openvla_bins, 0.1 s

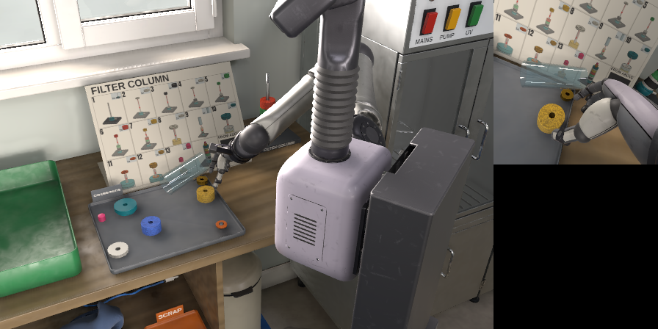R -86 32 1355, -41 82 40, -21 -51 83, 40, tips 13 3 105, 13 75 105, 5 37 62, -8 34 55. Base. Camera 811, -1 -85 -53

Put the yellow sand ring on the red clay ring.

124 134 131 128 128 128 125 128 128 128 128 128 128 128 128 128 128 128 128 128 128 128
